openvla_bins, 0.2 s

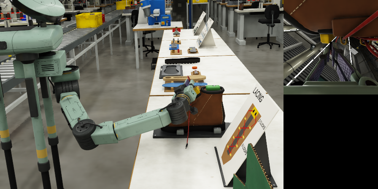R 211 -46 1571, 32 -47 83, -73 43 52, 5. Base. Camera 647, -5 -96 -29

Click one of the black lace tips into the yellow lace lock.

131 130 129 128 128 128 0 128 128 128
